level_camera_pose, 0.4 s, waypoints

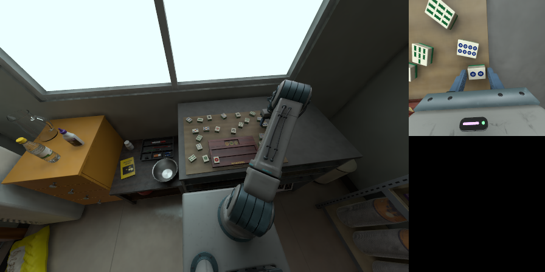R 424 701 645, 0 100 0, 100 0 10, 49. Base. Camera 735, 0 79 61, 100 0 0
R606675411500600500600500510049 B500500500

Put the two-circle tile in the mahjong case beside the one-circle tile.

R606674411500600500600500510029
